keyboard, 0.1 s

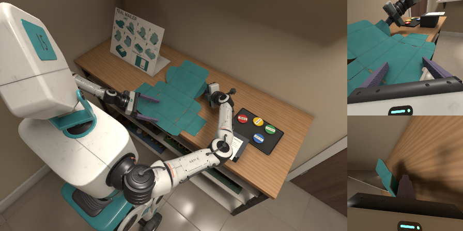R 152 861 774, -32 49 81, 18 87 -46, 0. L -117 883 631, 88 47 -1, -2 0 -100, 122. Base. Camera 1701, -2 83 56, 100 2 0

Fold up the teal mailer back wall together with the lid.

-
